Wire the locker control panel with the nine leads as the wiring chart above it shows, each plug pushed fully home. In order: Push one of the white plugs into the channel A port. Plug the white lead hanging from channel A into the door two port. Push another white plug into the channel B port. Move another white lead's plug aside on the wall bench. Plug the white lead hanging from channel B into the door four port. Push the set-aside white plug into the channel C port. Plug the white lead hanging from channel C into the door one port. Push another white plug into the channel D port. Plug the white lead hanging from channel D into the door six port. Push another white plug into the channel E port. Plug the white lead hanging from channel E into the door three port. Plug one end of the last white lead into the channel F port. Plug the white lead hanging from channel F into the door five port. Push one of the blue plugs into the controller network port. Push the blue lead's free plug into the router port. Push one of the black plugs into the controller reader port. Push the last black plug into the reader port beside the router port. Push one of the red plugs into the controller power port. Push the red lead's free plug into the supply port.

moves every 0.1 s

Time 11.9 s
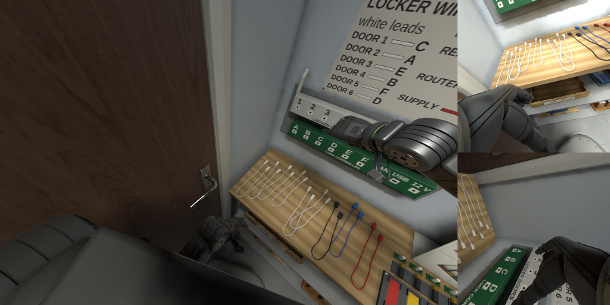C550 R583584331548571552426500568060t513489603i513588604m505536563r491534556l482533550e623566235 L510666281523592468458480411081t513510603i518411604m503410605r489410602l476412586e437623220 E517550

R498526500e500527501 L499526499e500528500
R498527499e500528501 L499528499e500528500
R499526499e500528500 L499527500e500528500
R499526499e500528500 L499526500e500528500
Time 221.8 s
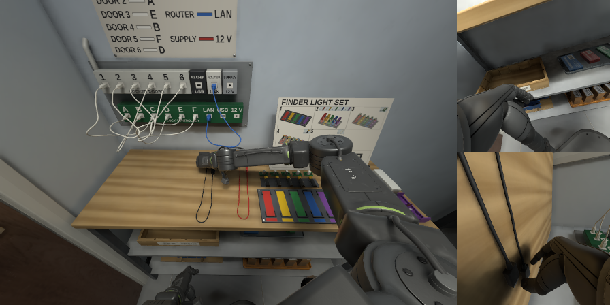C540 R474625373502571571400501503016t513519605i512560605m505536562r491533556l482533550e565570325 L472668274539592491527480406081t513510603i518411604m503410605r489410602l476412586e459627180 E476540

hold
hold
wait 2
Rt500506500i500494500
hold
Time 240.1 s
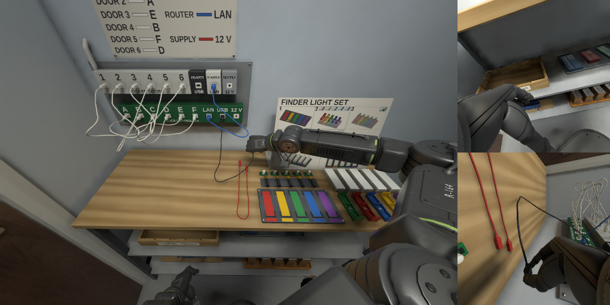C540 R524604377500571571400500500006t513526604i514551606m506538553r492536547l482535543e603558301 L472668274539592491527480406081t513510603i518411604m503410605r489410602l476412586e459627180 E476540

R506435499
R502431497500501500500
R500429497
R499429497
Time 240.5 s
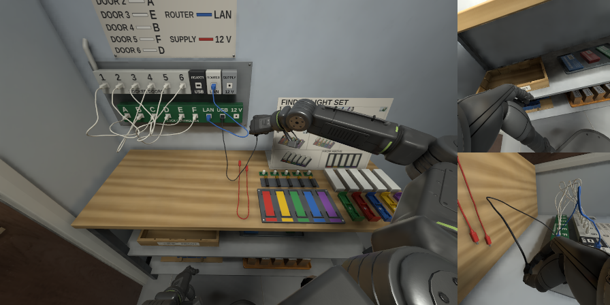C540 R526582377502571571400500502006t513526604i514551606m506538553r492536547l482535543e604554299 L472668274539592491527480406081t513510603i518411604m503410605r489410602l476412586e459627181 E476540

R499429497
R499429496
R499428496t502511497i501489496e491481508
R499428496e489478509
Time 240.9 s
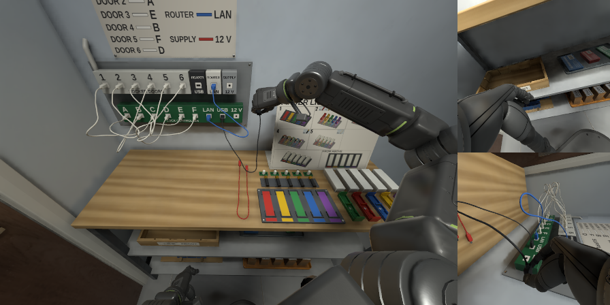C540 R525559376502571571400500502006t513526604i513551605m506538553r492536547l482535543e602550301 L472668274539592491527480406081t513510603i518411604m503410605r489410602l476412586e459627181 E476540

R496429496
R489433496
R473446497
R455463498
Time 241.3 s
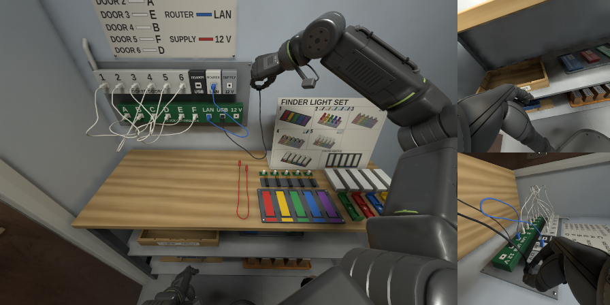C540 R521539375502571570400500502006t513526604i513551605m506538553r492536547l482535543e596542306 L472668274539592491527480406081t513510603i518411604m503410605r489410602l476412586e459627181 E476540

R440481499
R432492499e458478524
R430499499e456479522
R429501499
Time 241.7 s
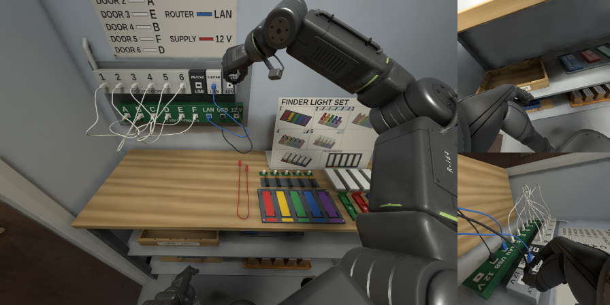C540 R500536376502571570400501502006t513526604i513551605m506538553r492536547l482535543e583534314 L472668274539592491527480406081t513510603i518411604m503410605r489410602l476412586e459627180 E476540

R429502499
R430504500
R436509507
R446514515
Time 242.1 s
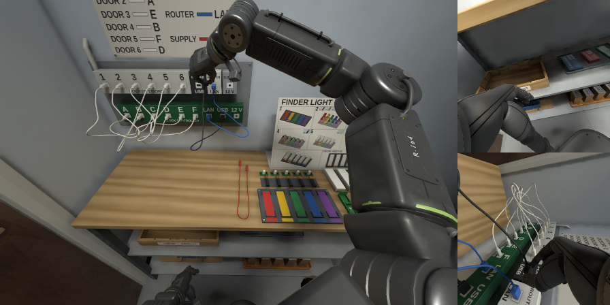C540 R478538377502571570400501502006t514526604i513551605m506538553r492536547l482535543e567530320 L472668274539592491527480406081t513510603i518411604m503410605r489410602l476412586e459627180 E476540

R463518520
R480517520e479505507
R492513515
R498508509
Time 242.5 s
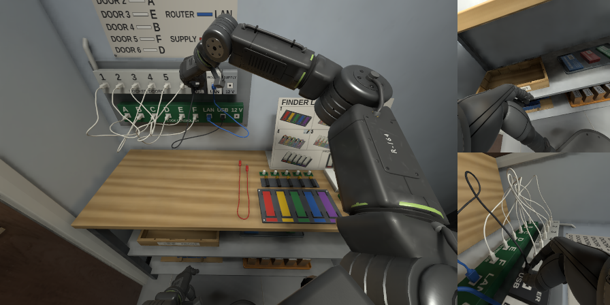C540 R471543384502571570400501502006t514526604i513551605m506538553r492536547l482535543e558531323 L472668274539592491527480406081t513510603i518411604m503410605r489410602l476412586e459627180 E476540

R500504504
hold
hold
hold
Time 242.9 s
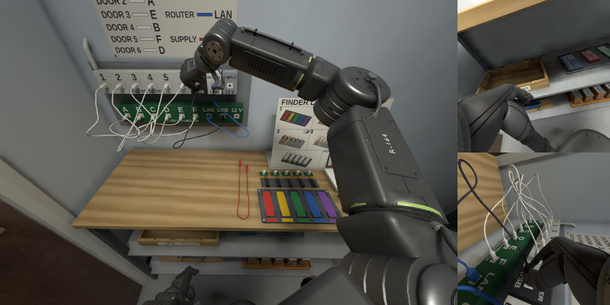C540 R471544385502571571400500502006t514526604i513551605m506538553r492536547l482535543e558532324 L472668274539592491527480406081t513510603i518411604m503410605r489410602l476412586e459627180 E476540

hold
hold
hold
hold
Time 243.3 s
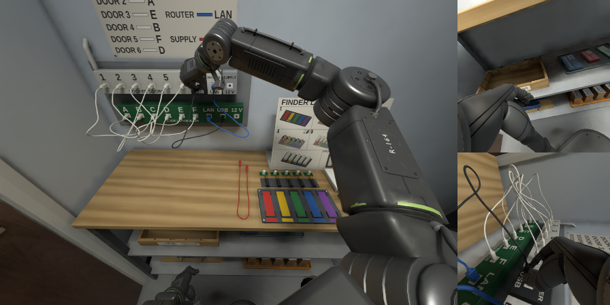C540 R471544385502571571400500502006t514526604i513551605m506538553r492536547l482535543e558532324 L472668274539592491527480406081t513510603i518411604m503410605r489410602l476412586e459627180 E476540

R500499502
R500499504t500511497i502489497
R500499506
R500499506
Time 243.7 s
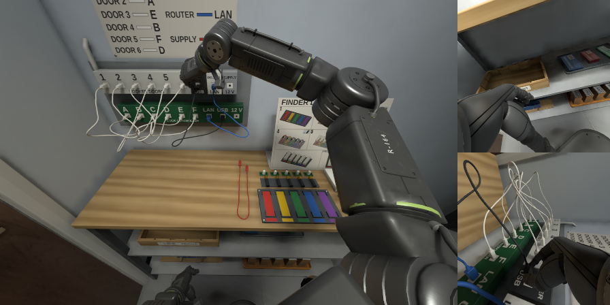C540 R471544386502571571400500502006t513526604i513551606m506538553r492536547l482535543e557532324 L472668274539592491527480406081t513510603i518411604m503410605r489410602l476412586e459627180 E476540

R500499505
R500499503502500500500
R500500502508500500500
R500501501516500500500
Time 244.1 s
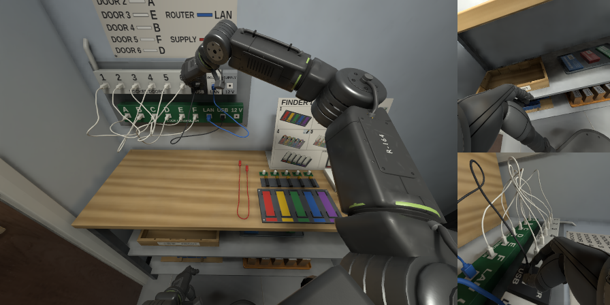C540 R471544388502568574400500502006t513526604i514551606m506538553r492536547l482535543e557532324 L472668274539592491527480406081t513510603i518411604m503410605r489410602l476412586e459627181 E476540

R500502500522500500500
R500503499525500500500
R501504499526500499500
R500504500526500499500
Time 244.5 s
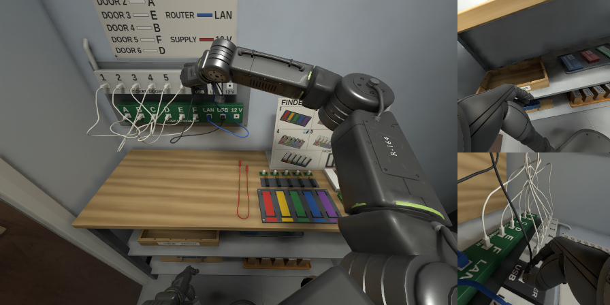C540 R471544388502546589400500503006t514526604i514551606m506538553r492536547l482535543e561534324 L472668274539592491527480406081t513510603i518411604m503410605r489410602l476412586e459627181 E476540

R500504500526500500500
R500503499525499500500
R500502499518499500500
hold
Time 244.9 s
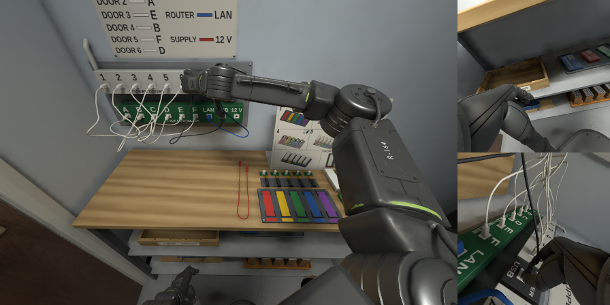C540 R471544388502523597400500502005t513526604i514551606m506538553r492536547l482535543e564539325 L472668274539592491527480406081t513510603i518411604m503410605r489410602l476412586e459627181 E476540

R500499500
R501499500502500500500
hold
hold
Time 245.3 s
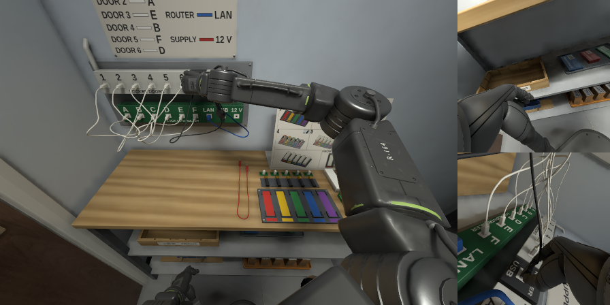C540 R471544388502521598400500502005t513526604i514551606m506538553r492536547l482535543e564540325 L472668274539592491527480406081t513510603i518411604m503410605r489410602l476412586e459627181 E476540

hold
hold
hold
hold
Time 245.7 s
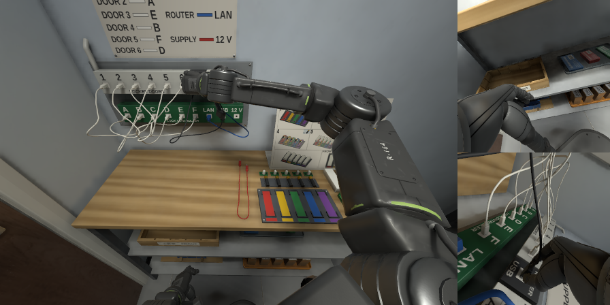C540 R471544388502521598400500502005t513526604i514551606m506538553r492536547l482535543e564540325 L472668274539592491527480406081t513510603i518411604m503410605r489410602l476412586e459627181 E476540

hold
hold
R501500501
R501501502t501516495i502483494
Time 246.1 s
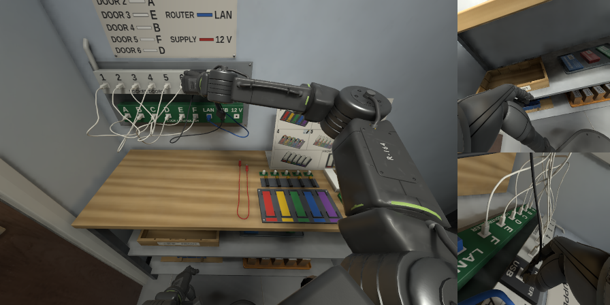C540 R471544388502521598400500502005t513526604i514551606m506538553r492536547l482535543e565540325 L472668274539592491527480406081t513510603i518411604m503410605r489410602l476412586e459627181 E476540

R502501503t501520492i503479491
R502502504
R502502506t502521492i504478491
R502502506i502478490
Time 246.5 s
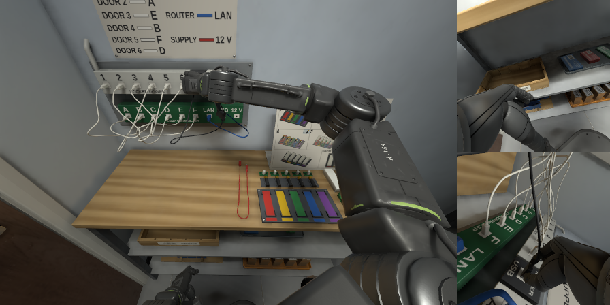C540 R471545389501520598400500501004t513527604i514551606m506538553r492536547l482535543e565541325 L472668274539592492527480406081t513510603i518411604m503410605r489410602l476412586e459627181 E476540

R502502506
hold
hold
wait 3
R503501505t503529487i506471485
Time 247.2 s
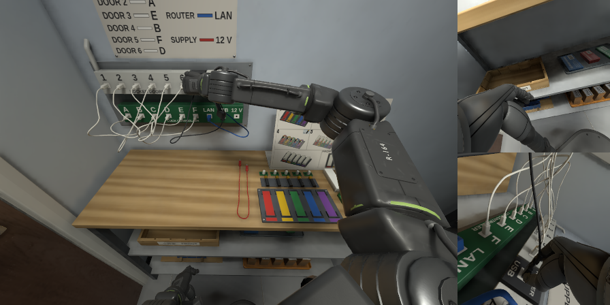C540 R471545389501520598400500501004t513527604i513550606m506538553r492536547l482535543e565541325 L472668274539592492527480406081t513510603i518411604m503410605r489410602l476412586e459627181 E476540

R503500506t504531485i507468482
R503501507t504532484
R504502509i507468481
R504504511e499499500
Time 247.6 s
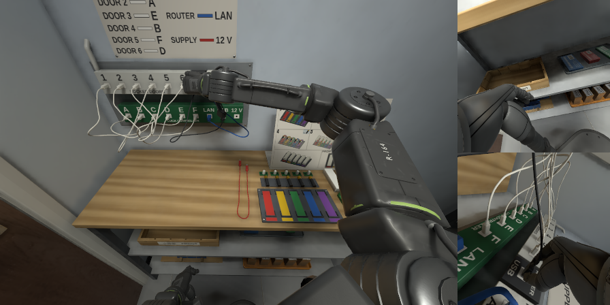C540 R472545390501520598400500501004t513528604i513551606m506538553r492536547l482535543e565541326 L472668275539592492527480406081t513510603i518411604m503410605r489410602l476412586e459627182 E476540

R505505513e499498500
R505505514
R505505514
R504503512
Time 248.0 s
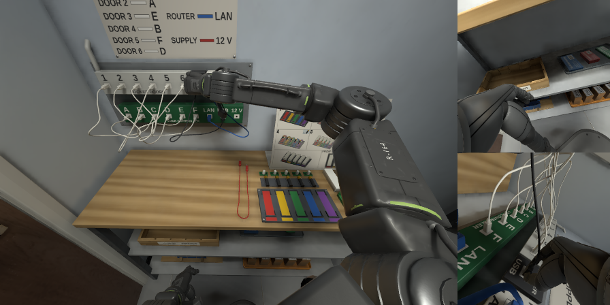C540 R472545391501520598400500501004t513528604i513551605m506538553r492536547l482535543e565540326 L472668275539592492527480406081t513510603i518411604m503410605r489410602l476412586e459627182 E476540

R503503513
hold
hold
hold
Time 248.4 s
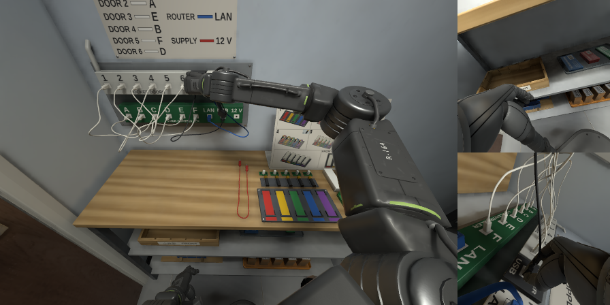C540 R472545392501520598400500501004t513528604i513550605m506538553r492536547l482535543e564540326 L472668275539592492527480406081t513510603i518411604m503410605r489410602l476412586e459628182 E476540

hold
R502503509t502524490i505474488
R501502506t501509497i502491497
R500501503t500499500i500501500
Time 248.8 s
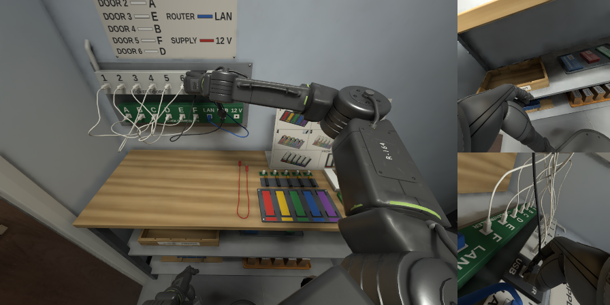C540 R472545391501520598400500501005t513527604i513551606m506538553r492536547l482535543e564540326 L472668275539592492527480406081t513510603i518411604m503410605r489410602l476412586e459627182 E476540

R499500500t500499500
R499500499t500498500i499501500
R499497494t500498500i499501500
R501488485t500496500i500504500m500500501r500500501l500499501
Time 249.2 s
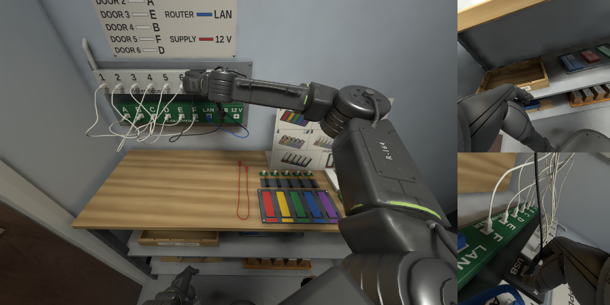C540 R472545390502521598400500502009t513524604i513553606m506538553r492536547l482535543e564540324 L472668274539592491527480406081t513510603i518411604m503410605r489410602l476412586e459627180 E476540

R505479477499500500500m500500502r500499504l500500502
R519478475494500500500t500498500m500499506r500499503l500498504
R534482477487500500500m500499504r500499506l500499502
R549488480482500500500m500500503r500499504l501499504
